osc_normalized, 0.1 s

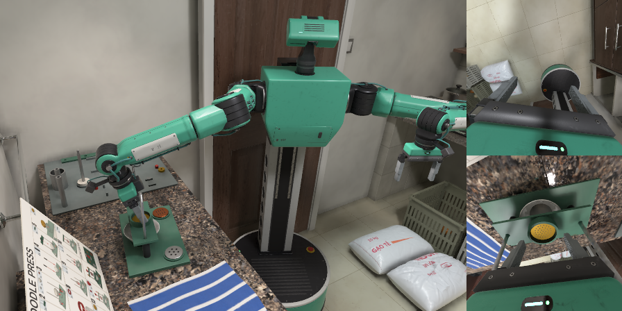R 530 -594 123, -11 32 -94, -96 -29 1, 82. L 448 317 188, 0 0 -100, 0 -100 0, 110. Base. Camera 1448 -392 814, -88 7 -47, 7 100 3

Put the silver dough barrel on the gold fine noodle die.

[0.001, 0.001, 0.106, 0.000, 0.000, 0.000, -0.49, 0.000, 0.000, 0.000, 0.000, 0.000, 0.000, -1.00, 0.000, 0.000, 0.000]
